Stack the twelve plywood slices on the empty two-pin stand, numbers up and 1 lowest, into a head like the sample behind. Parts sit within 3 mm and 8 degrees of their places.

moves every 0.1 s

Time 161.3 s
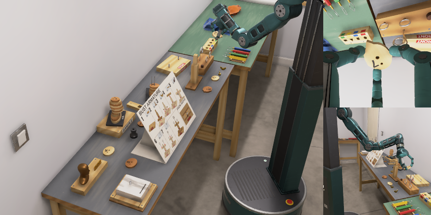C536 R588789859479588542407495463050t500466652i529517652m472516652e619758779

R498501500i486493495m514494495 B477499527
R498500500i486493495m514494495 B489499511
R499500501i486493495m514494495 B502499508
R498500500500501500500i486493495m514494495 B515499515
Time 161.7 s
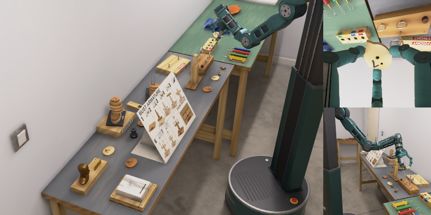C536 R588789858477588541408495460050t500466652i529517652m472516652e623758778

R496501499i486493495m514495495 B528500530
Ri486493495m514495495 B540501545
Ri486493495m514495495 B550502556
R495500497i486493495m514495495 B558503563
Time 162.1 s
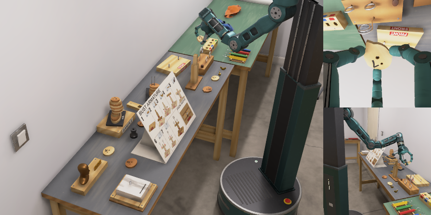C536 R557789841473588538413495450050t500466652i529517652m472516652e605758768

R497500497i486493495m514495495 B564504569
Ri486493495m514495495 B567505572
Ri486493495m514495495 B569505573
R501499499500499500500i486493495m514495495 B568505571
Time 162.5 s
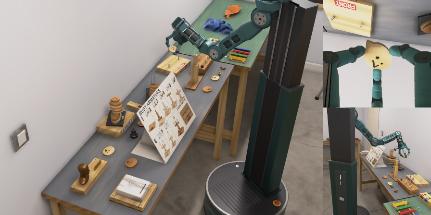C536 R512789806466588532425495434050t500466652i529517652m472516652e574758744

Ri486493495m514495495 B564505566
R501499499500500500500i486493495m514495495 B558504560
R502499500i486493495m514495495 B550503550
Ri486493495m514495495 B541503539
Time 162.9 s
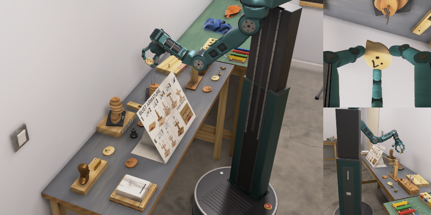C536 R481789769462589526437495422050t500466652i529517652m472516652e552758718

R504499503i486493495m514495495 B529502529
Ri486493495m514495495 B517501515
R504499504i486493495m514495495 B508501500
Ri486493495m514495496 B510501485
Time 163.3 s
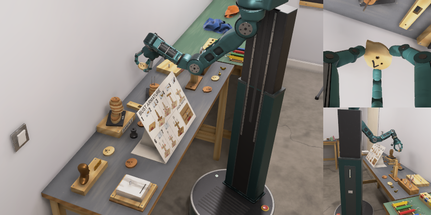C536 R474789760461589525440495420050t500466652i529517652m472516652e545758709

Ri486493495m514495496 B519501468
R499500501i486493495m514495495 B531500451
Ri486493495m515495495 B540499436
Ri486493495m515495495 B546498427
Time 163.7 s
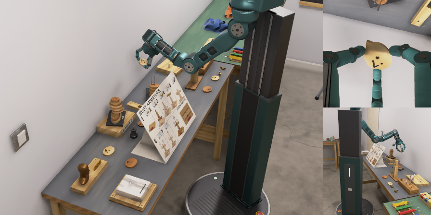C536 R474789770464588529430495429050t500466652i529517652m472516652e538758710

R497501499i486493495m515495495 B548497424
Ri486493495m515495495 B547497425
Ri485493495m515495495 B542498432
Ri485493495m515495495 B535498444
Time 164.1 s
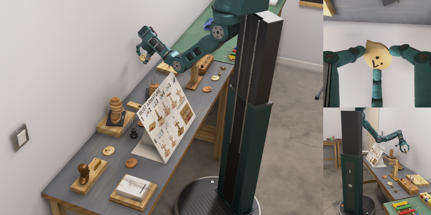C536 R475789784470589536418495444050t500466652i529517652m472516652e526758712

R501500499i485493495m515495495 B525499458
Ri485493495m515495495 B514499476
Ri485493495m515496495
R503499500i485493495m515496495
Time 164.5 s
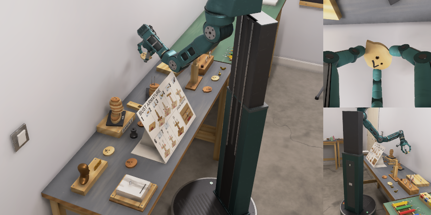C536 R477789788473589538414495449050t500466652i529517652m472516652e522758714

Ri485493495m515496495
Ri485493495m515496495
R498500499i485493495m515496495
Ri485493495m515496495
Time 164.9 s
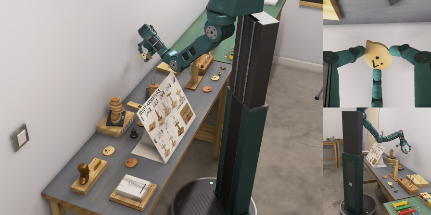C536 R477789788472589537414495449050t500466652i529517652m472516652e522758714

Ri485493495m515496495
Ri485493495m515496495
Ri485493495m515496496
Ri485493495m515496496
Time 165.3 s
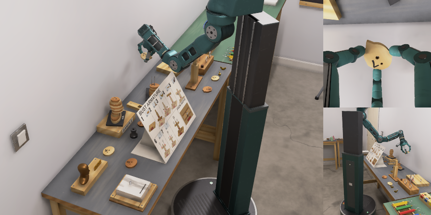C536 R477789788472589537414495449050t500466652i529517652m472516652e522758714

R500499499i485493495m515496495
R501497498498500498500i485493495m515496495
R504495496495499496500i485493495m515496495
R507498494492499494500i485493495m515496495
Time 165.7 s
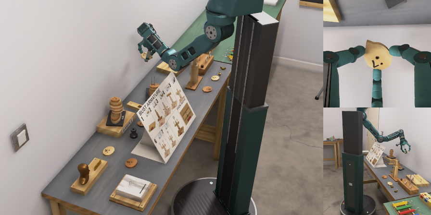C536 R478788787475591533415496448050t500466652i529517652m472516652e522757715

R510505492489498492500i485493495m515496495
R512512489488498490500i485493495m515496495
R514517487487498489500i485493495m515496495
R514523484486499489500i485493495m515496496
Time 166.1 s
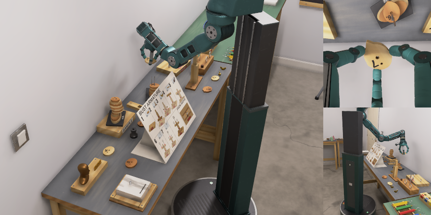C536 R483794782488598516415499447050t500466652i529517652m472516652e520754717

R514527482486500490500i485493495m515496496
R513529480488501492500i485493495m515496496
R510527481492502494500i485493495m515496495
R506521485495502497500i485493495m515496495
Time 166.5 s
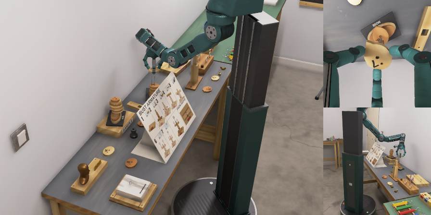C536 R488805774499600502414500448050t500466652i529517652m472516652e520754717

R502514490498502498500i485493495m515496495
R500506495499501499500i485493495m515496495
R500502498i485493495m515496496
Ri485493495m515496496
Rt500509498i485493495m515496496
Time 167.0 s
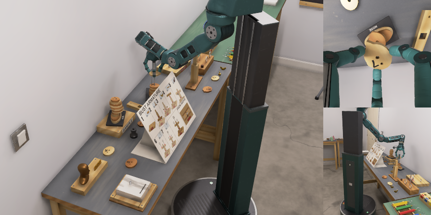C536 R489808772500600500414500449050t500466652i529517652m472516652e520755716

R500501501i485493495m515496495
R500504501500500501500i485493495m515496495
R499508501i485493495m515496495
R500510500500500501500i485493495m515496495
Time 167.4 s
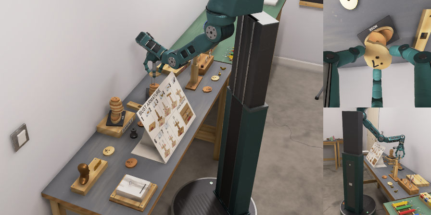C536 R489810772499600500414499449050t500466652i529517652m472516652e520755717

R500509500i485493495m515496495
R500509500i485493495m515496495
R500512500i485493495m515496495
R500520500i485493495m515496495
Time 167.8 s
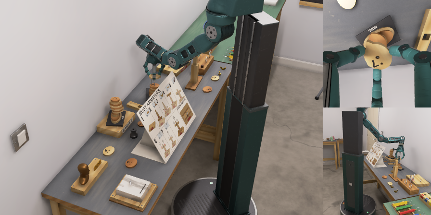C536 R489814772499600500414499449050t500466652i529517652m472516652e521755717

R500527500i485493495m515496495
R500528500i485493495m515496495
R500523500i485493495m515496495
R500514500i485493495m515496495
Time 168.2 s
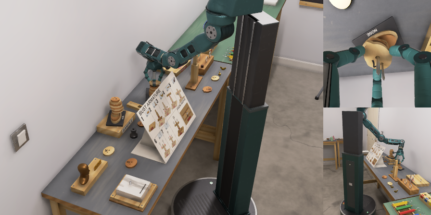C536 R489824772499600500414499449050t500466652i529517652m472516652e520754717

R500508500t500507498i489495497m511497497
Rt500502499i497499499m503499499
Rt500499500i501500500m499500500
R500500500t500499500i501501500m499501500
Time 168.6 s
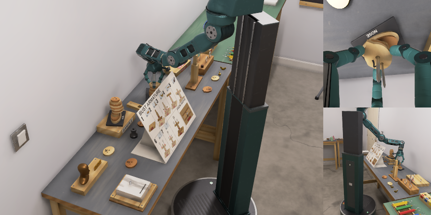C536 R488827772499600500414499449053t500465652i531518652m470517652e519754718

Rt500498500i501501500m499501500
Rt500498500i502501500m498501500
Rt500495500i504502500m496502500
Rm496502500
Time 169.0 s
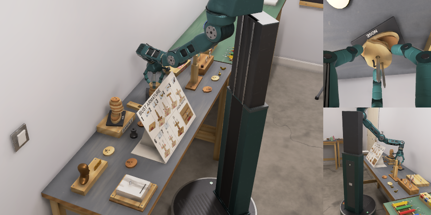C536 R488827772499600500414499449060t500461653i534519652m468519652e519754718

Rm497502500
hold
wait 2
R500490500
R500479500
